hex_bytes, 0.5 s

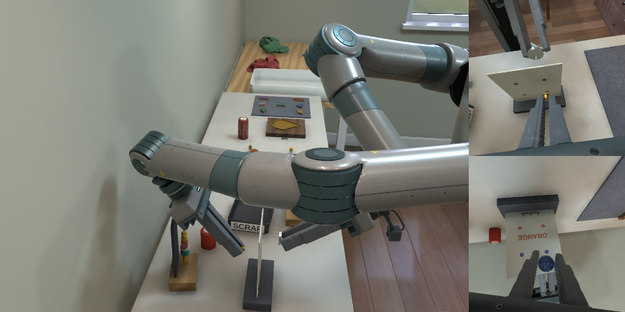R 112 569 725, -88 48 -3, -11 -27 -96, 28. L 6 593 730, 61 79 -7, -12 0 -99, 8. Base. Camera 722, 0 46 89, 100 -1 0

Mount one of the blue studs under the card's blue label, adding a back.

8C58069528168057E4FFE8427FF82E800800800FFF800800800
